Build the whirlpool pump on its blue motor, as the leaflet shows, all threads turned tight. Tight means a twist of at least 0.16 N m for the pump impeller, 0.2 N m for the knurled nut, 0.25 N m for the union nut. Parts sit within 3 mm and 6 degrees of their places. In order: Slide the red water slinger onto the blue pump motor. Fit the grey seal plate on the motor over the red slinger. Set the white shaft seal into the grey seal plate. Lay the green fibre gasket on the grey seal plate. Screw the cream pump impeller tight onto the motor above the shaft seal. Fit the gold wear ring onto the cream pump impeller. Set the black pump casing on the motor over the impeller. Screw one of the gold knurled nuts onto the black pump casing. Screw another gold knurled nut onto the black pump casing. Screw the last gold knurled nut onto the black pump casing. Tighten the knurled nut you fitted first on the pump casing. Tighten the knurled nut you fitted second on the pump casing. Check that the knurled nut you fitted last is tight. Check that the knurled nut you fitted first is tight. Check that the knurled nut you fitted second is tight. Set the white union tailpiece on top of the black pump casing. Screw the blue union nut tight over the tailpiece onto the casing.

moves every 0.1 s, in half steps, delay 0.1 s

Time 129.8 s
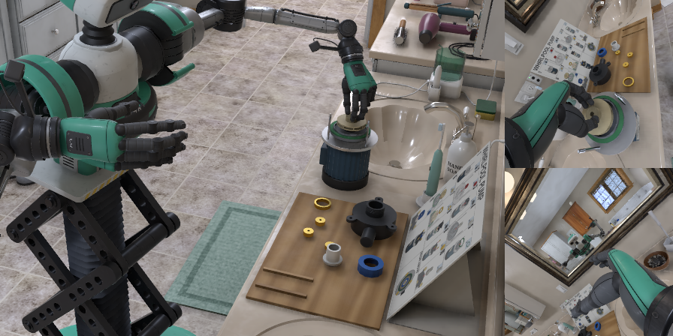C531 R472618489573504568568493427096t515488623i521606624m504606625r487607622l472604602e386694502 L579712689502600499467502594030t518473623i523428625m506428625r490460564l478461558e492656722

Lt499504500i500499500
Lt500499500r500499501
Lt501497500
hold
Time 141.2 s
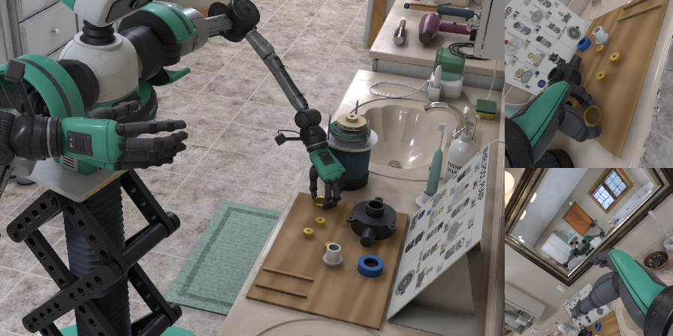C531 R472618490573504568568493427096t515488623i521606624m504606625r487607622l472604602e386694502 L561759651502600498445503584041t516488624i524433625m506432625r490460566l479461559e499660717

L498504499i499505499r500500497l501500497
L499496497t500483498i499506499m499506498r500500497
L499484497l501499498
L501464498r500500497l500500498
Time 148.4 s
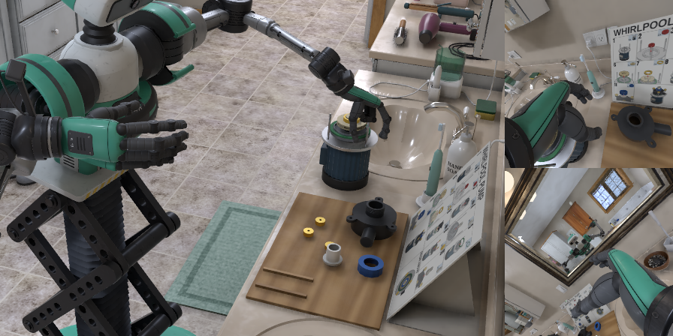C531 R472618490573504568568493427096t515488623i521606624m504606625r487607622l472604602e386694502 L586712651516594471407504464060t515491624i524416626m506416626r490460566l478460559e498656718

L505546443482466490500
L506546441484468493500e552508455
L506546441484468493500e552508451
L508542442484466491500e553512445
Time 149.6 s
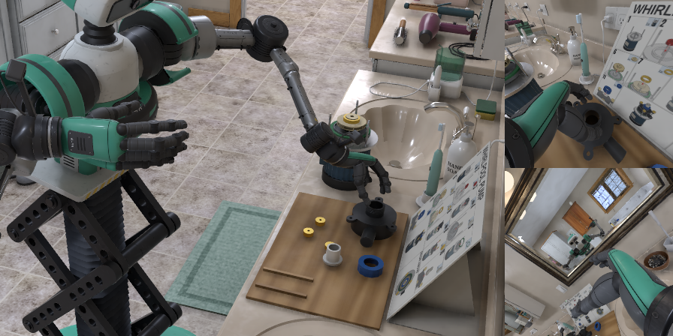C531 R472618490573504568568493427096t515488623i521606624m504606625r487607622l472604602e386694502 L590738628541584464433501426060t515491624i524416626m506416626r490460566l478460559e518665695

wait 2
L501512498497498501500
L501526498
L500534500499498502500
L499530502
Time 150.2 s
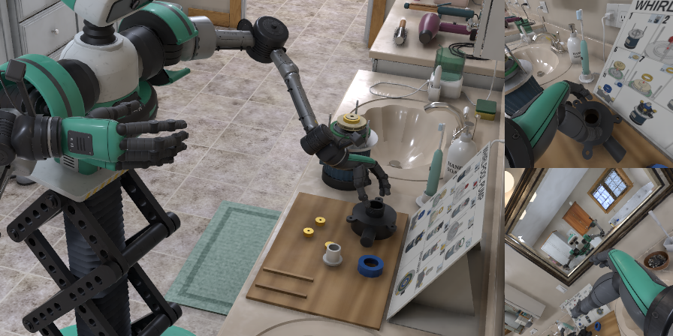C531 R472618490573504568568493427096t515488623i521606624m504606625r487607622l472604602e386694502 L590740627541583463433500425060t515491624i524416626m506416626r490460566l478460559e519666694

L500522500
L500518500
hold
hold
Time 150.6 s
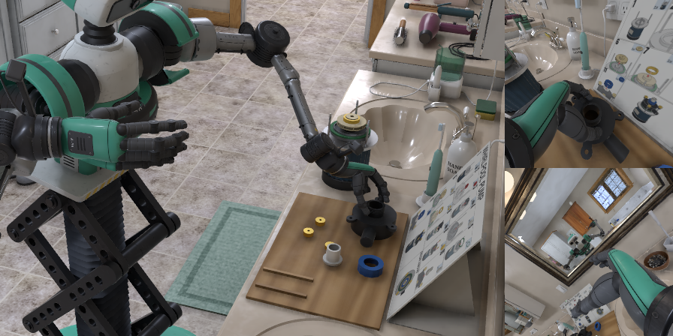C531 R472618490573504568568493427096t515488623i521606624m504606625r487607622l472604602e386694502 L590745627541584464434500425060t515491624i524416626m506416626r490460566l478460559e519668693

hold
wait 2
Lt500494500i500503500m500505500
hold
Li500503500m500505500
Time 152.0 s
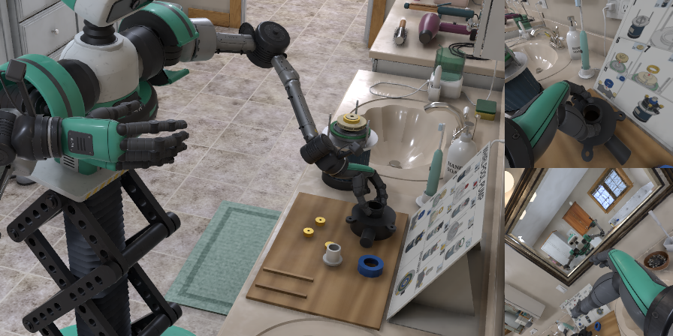C531 R472618490573504568568493427096t515488623i521606624m504606625r487607622l472604602e386694502 L590746627541584464434500425042t515483625i524427626m506426626r490460566l478460559e519668693

Lt503466490i498516496m499516494
L500494500i498516496r500500497l501500497
L500486500t503466490i498518496m499518494r500500497
L500468500l501500498e499482508
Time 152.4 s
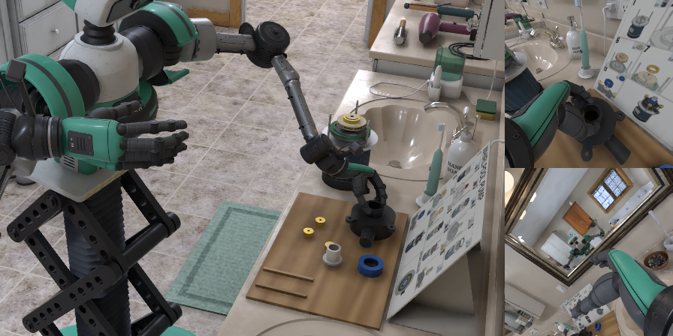C531 R472618490573504568568493427096t515488623i521606624m504606625r487607622l472604602e386694502 L590745627541584464434500425039t515481624i524428625m505427625r490460563l479460556e519668693

L499452502m500517494r500500497l500500498
L499444502
L498450499i498516495r500499497l500500498
L500464500
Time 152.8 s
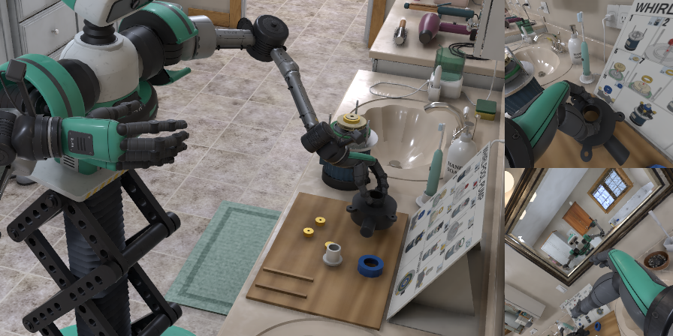C531 R472618490573504568568493427096t515488623i521606624m504606625r487607622l472604602e386694502 L590736628541584464434500425038t515481624i524428626m506427625r490460560l479460554e518664695

L500484500r500499498l500499498
hold
L500498500
Lr500499499l500499499
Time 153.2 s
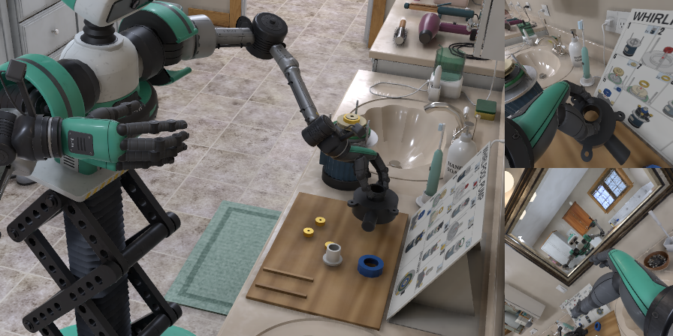C531 R472618490573504568568493427096t515488623i521606624m504606625r487607622l472604602e386694502 L590733628541584464434500425039t515481624i524429625m506427625r490459557l478459552e518663696

hold
hold
L498496499t504465489r499499499
hold
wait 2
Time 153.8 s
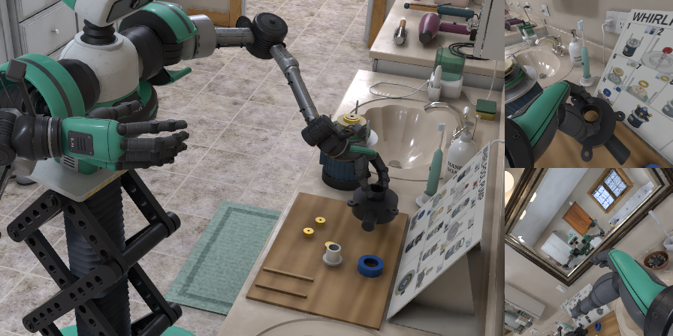C531 R472618490573504568568493427096t515488623i521606624m504606625r487607622l472604602e386694502 L590733627541584464434500425038t515481624i524428625m506427625r490458556l478458551e518663696

L499476502
L499450506
L497424523498500499500
L491412540
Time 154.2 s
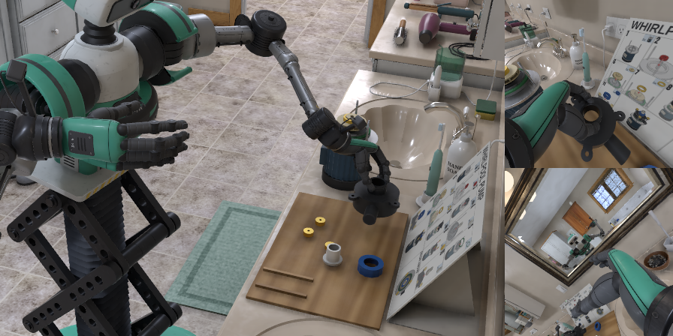C531 R472618490573504568568493427096t515488623i521606624m504606625r487607622l472604602e386694502 L590727628541584464434500425038t515481624i524428625m506427625r489458556l478458551e517662698

L491402555
L489402559499500502500
L491402561
L490404563
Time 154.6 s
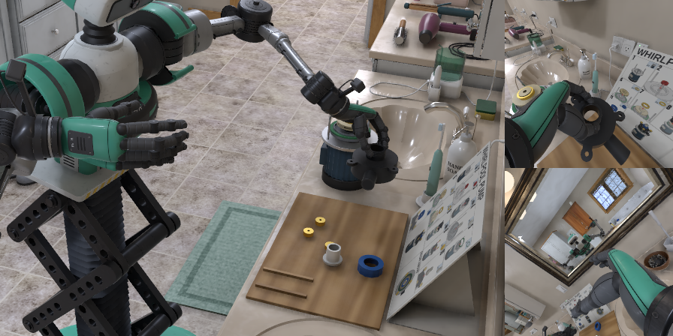C531 R472618490573504568568493427096t515488623i521606624m504606625r487607622l472604602e386694502 L587705641541584463434499425038t515481624i524428625m506427625r489458556l478458551e506656711

L490410572
L486422581
L484442596499500502500
L483460604e420508548
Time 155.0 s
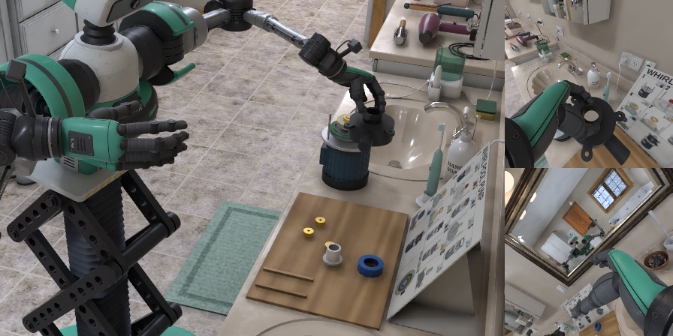C531 R472618490573504568568493427096t515488623i521606624m504606625r487607622l472604602e386694502 L585691654541584463434499425038t515481624i524428625m506427625r489458556l478458551e497655719

L482478610e415514544
L481490612e415516535
L482504610e418512527
L481522603
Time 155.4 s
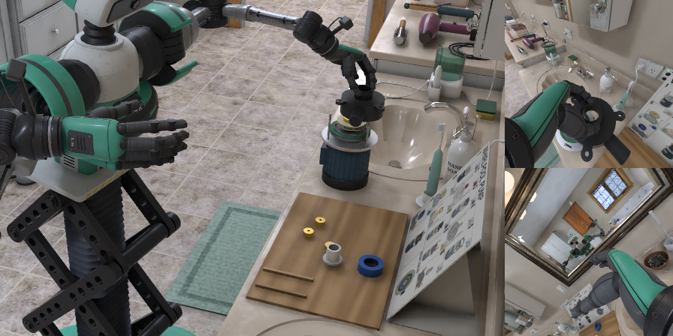C531 R472618490573504568568493427096t515488623i521606624m504606625r487607622l472604602e386693502 L582687677540584463434499425038t515481624i524428625m506427625r489458556l478458551e480657727

L486546572
L492562538
L499560513
L501542503
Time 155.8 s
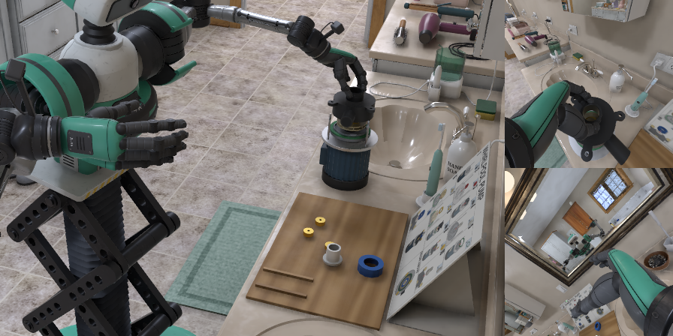C531 R472618490573504568568493427096t515488623i521606624m504606625r487607622l472604602e386694502 L579697690540584463434499425038t515481624i524428625m506427625r489458556l478458551e469658730

L500520500
L498506499
hold
L498498499
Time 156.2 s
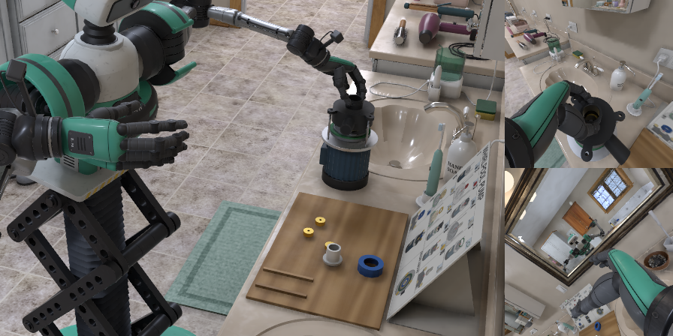C531 R472618490573504568568493427096t515488623i521606624m504606625r487607622l472604602e386694502 L579701690540584463434499425038t515481624i524428625m506427625r489458556l478458551e468657731

hold
L497504501499502502500
L497510501
L497518501
L498522499
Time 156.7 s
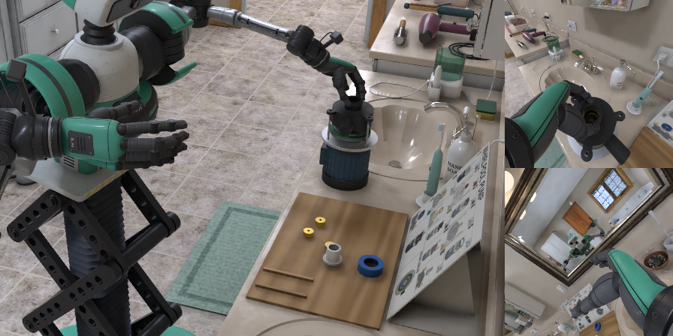C531 R472618490573504568568493427096t515488623i521606624m504606625r487607622l472604602e386694502 L579703690539584462433498426038t515481624i524428625m506427625r489458556l478458551e468657731

L500522500
L500516500
L498510499
hold
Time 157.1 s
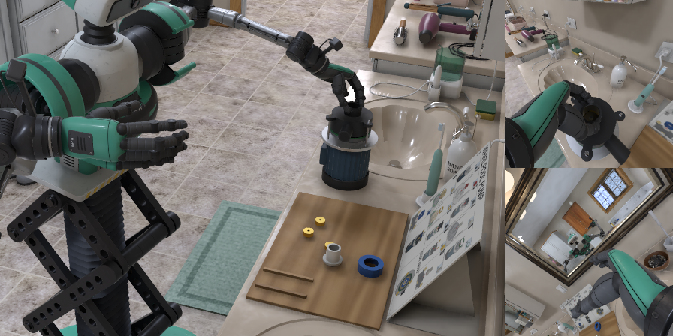C531 R472618490573504568568493427096t515488623i521606624m504606625r487607622l472604602e386694502 L579707690539584462433498426038t515481624i524428625m506427625r489458556l478458551e469657730

L497500501500500500500
hold
L500502500t503473493i499512497m500513496
Lt501491498i500504499m500504499e500508500
Lt500501500i500499500m500499500
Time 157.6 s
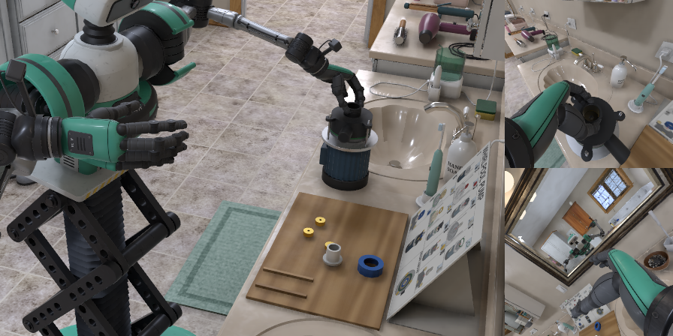C531 R472618490573504568568493427096t515488623i521606624m504606625r487607622l472604602e386694502 L579707690540584463433499426039t515481624i524428625m506427625r489458556l478458551e469658731

Lt500501500i499499500m500499500
Lt500501500i499498500m500498500
Lt500501500i500498500m500498500
Lt500505500i500494500m500495500r500501501l500501501
Lt500506500i500493500m500493500r501503503l500500503
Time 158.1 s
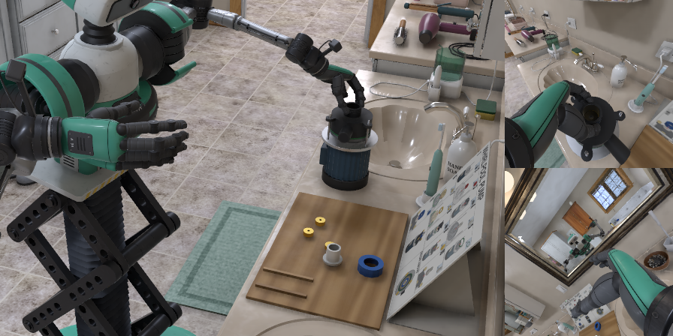C531 R472618490573504568568493427096t515488623i521606624m504606625r487607622l472604602e386694502 L579707690539584463433498426044t515484624i524425625m506424625r489458556l478458551e469658730

Lt500504500i500495500m500495500r500502506l500501503
Lt500501500m500498500l501501506
Lt500499500r500500503
Lr500500502
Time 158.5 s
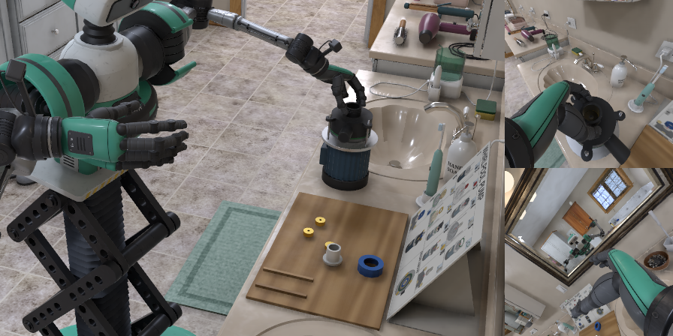C531 R472618490573504568568493427096t515488623i521606624m504606625r487607622l472604602e386694502 L579707690539584462433498426055t515489624i524419625m506418625r490460561l478460555e469658730

Lr500500502l500500502
Lr500500502
Lr500500502
L500496500t500497500i500503500m500503500r500500502l501501501
L500482500t500495500i500505500m500505500
L498466495t500495500i500505500m500505500
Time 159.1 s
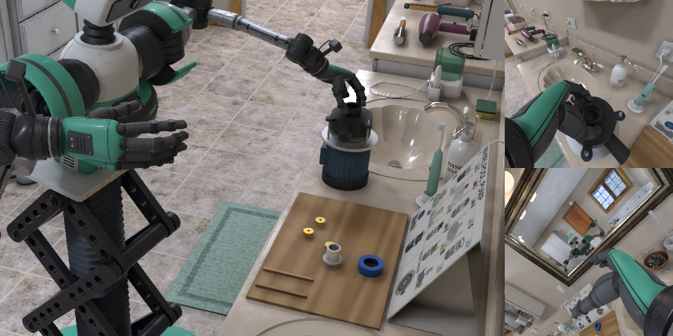C531 R472618490573504568568493427096t515488623i521606624m504606625r487607622l472604602e386694502 L579707690539584462433498426051t515487624i524421625m506420625r490460565l479461560e468658731

L490454474505502504500t500495500i500505500m500505500
L482452446508506508500t500496500i500504500m500504500
L473468416513508510500t500498500i500501500m500502500
L466488398514510513500t500492499i500504500m500504499r500499499l500500498
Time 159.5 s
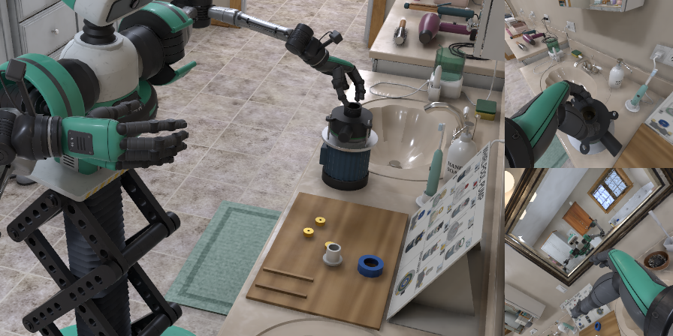C531 R472618490573504568568493427096t515488623i521606624m504606625r487607622l472604602e386694502 L577699685537586464432498427041t515482624i524426625m506425625r490460566l479461560e470657730

L464504388516510514500t500498500i500501500m500502500r500499500l500500499
L463512390517510516500t501489498i499506499m500506499r500500499l500500498
L465528395517510516500t500502500i500499500m500499500r500500501l500500501
L468546403517510516500
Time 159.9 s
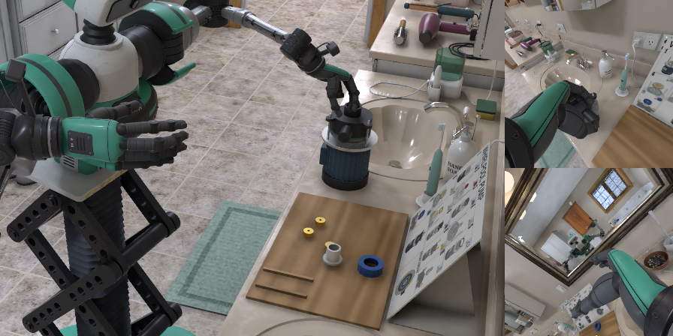C531 R472618490573504568568493427096t515488623i521606624m504606625r487607622l472604602e386694502 L569700661525593473427500432029t516474624i523430625m506430625r490460565l479461558e488655724

L472568414518512514500
L477582424519512513500
L477592433519510513500
L478594436518508514500e574514432
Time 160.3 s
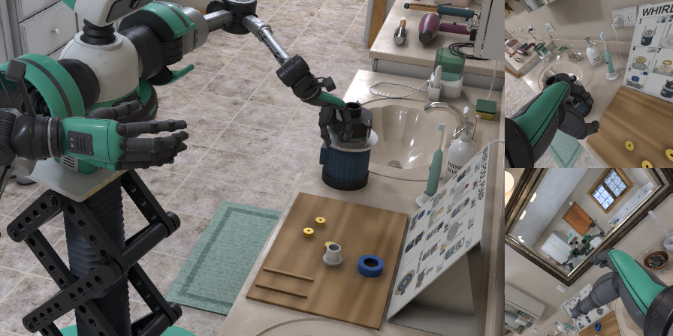C531 R472618490573504568568493427096t515488623i521606624m504606625r487607622l472604602e386694502 L563712646515597482422500437036t515478624i524428625m506427625r490460566l478461560e501656716

L479594438516510514500e568516425
L481594439517510512500e562518424
L480596445515510511500
L485592454512508507500
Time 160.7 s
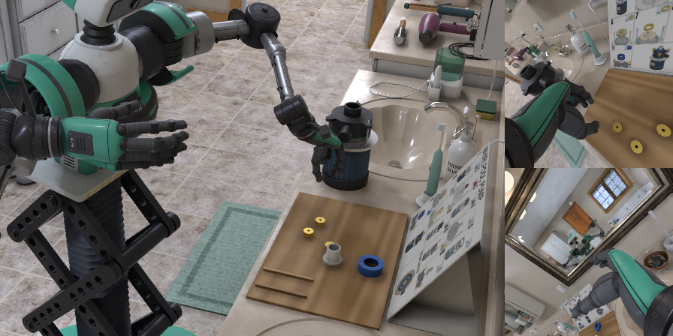C531 R472618490573504568568493427096t515488623i521606624m504606625r487607622l472604602e386694502 L559732634505600494418500442036t515479624i524428625m506427625r490460566l478461560e515660701

L490576474507504505500
L496554489
L498528499500500500500
hold
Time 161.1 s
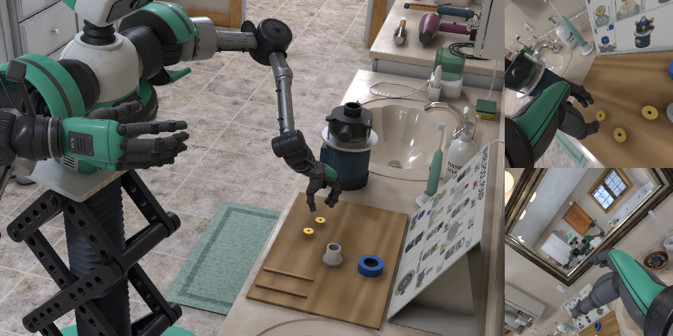C531 R472618489573504568568493427096t515488623i521606624m504606625r487607622l472604602e386694502 L557748627500600499417500445036t515479624i524428625m506427625r490460566l478461560e521666690

hold
hold
L503512499
L503526497502500501500
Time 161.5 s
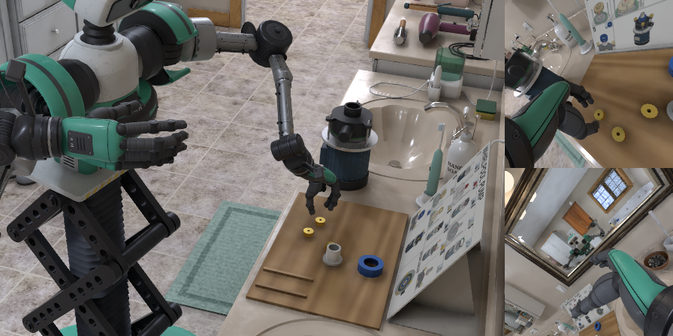C531 R472618490573504568568493427096t515488623i521606624m504606625r487607622l472604602e386694502 L556749627501600499416500445036t515479624i524428625m506427625r490460566l478461560e521666690

L502534496
L501532498
L500526500
L500518500
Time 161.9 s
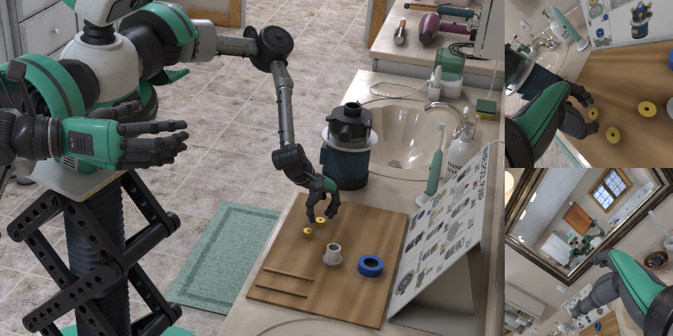C531 R472618490573504568568493427096t515488623i521606624m504606625r487607622l472604602e386694502 L557756627500600500416500445036t515479624i524428625m506427625r490460566l478461560e521669688

L500508500
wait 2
Lt500498500i500503500m500502500
Lt500496500i500505500m500504500
hold
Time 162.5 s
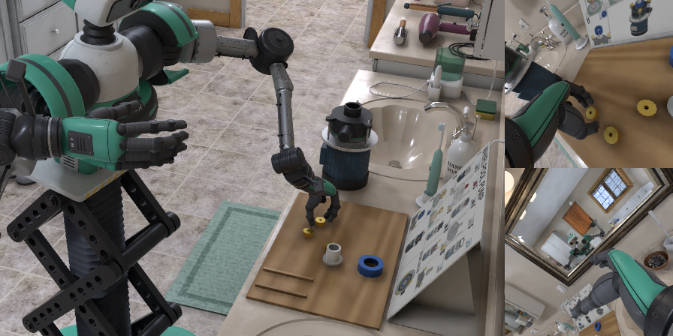C531 R472618490573504568568493427096t515488623i521606624m504606625r487607622l472604602e386694502 L557757627500600500416500445036t515478624i524428625m506427625r490460566l478461560e522670687

Lt500497500i500505500m500504500
Lt500497500i500505500m500504500
Lt500497500i500505500m500504500
Lt500497500i500505500m500504500
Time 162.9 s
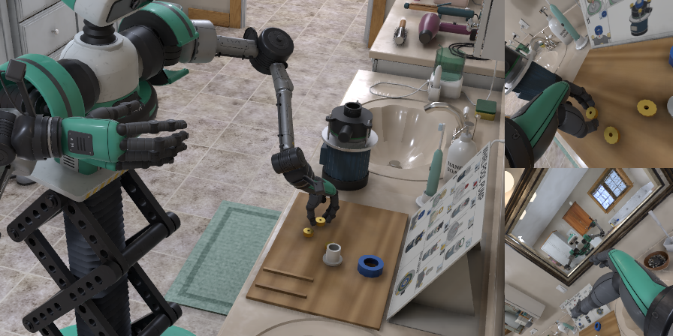C531 R472618490573504568568493427096t515488623i521606624m504606625r487607622l472604602e386694502 L557757627500600500416500445026t515474624i524435625m506432625r490460566l478461560e522670687

Lt500497500i500505500m500504500
Lt500496500i500501500m500504500
Lt500501500i500501500m501500500
Lt500492498i499505498m500503498r500500499l500500499
